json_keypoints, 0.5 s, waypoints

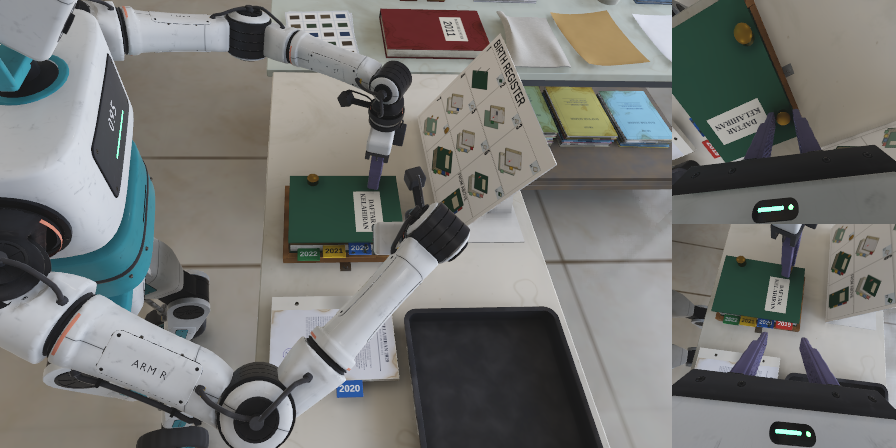R 569 -113 961, 7 49 -87, 99 -14 0, 60. L 592 125 870, 0 0 -100, 40 92 0, 33. Base. Camera 346 -534 1656, 14 56 -81, 98 -18 5
{"right": {"points": [560.7, -172.1, 1064.6, 529.2, -107.1, 960.7, 608.7, -118.3, 960.6]}, "left": {"points": [592.1, 124.8, 990.2, 602.9, 149.6, 870.3, 581.9, 100.8, 870.1]}, "base": [0.0, 0.0, 0.000]}

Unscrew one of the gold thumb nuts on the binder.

{"left": {"points": [592.8, 125.0, 990.2, 598.7, 143.8, 870.2, 587.0, 106.6, 870.2]}}
